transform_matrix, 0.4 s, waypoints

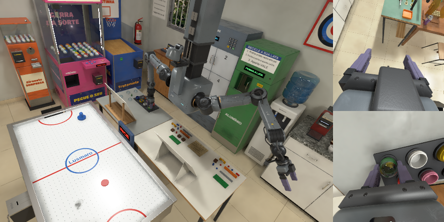R -9 -535 51, 0 0 -100, 7 -100 0, 48. L -49 892 453, -10 70 -71, 99 14 0, 94. Base. Camera 968 933 1322, -52 -61 -60, -82 56 13
right matrix: 0.998 0.066 0.001 -0.009 0.066 -0.998 0.000 -0.535 0.001 0.000 -1.000 0.051; gripper: 0.048
left matrix: -0.099 0.990 -0.096 -0.049 0.704 0.138 0.697 0.892 0.703 0.001 -0.711 0.453; gripper: 0.094
base: 0.000 0.000 0.000

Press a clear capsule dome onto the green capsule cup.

right matrix: 0.998 0.067 0.002 -0.010 0.067 -0.998 -0.001 -0.535 0.002 0.001 -1.000 0.050; gripper: 0.067
left matrix: -0.099 0.990 -0.096 -0.050 0.704 0.138 0.697 0.892 0.704 0.001 -0.711 0.453
